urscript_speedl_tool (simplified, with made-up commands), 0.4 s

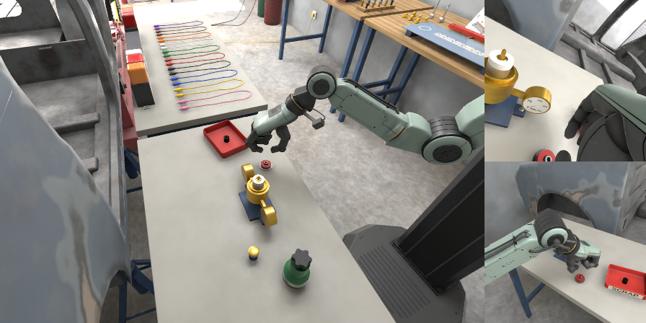R 76 574 582, 0 100 -1, -100 0 3, 10, tips 22 35 128, 24 76 130, 7 52 89, -13 48 79. Camera 642, 0 73 69, 100 0 0

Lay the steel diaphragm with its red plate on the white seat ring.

speedl(in_tool([-0.026, -0.005, 0.037, 0.00, 0.00, 0.00]), a=5)
rq_move(232)
set_thumb([0.000, 0.000, 0.000])
set_index([0.000, 0.000, 0.000])
set_middle([0.000, 0.000, 0.000])
set_ring([0.000, 0.000, 0.003])
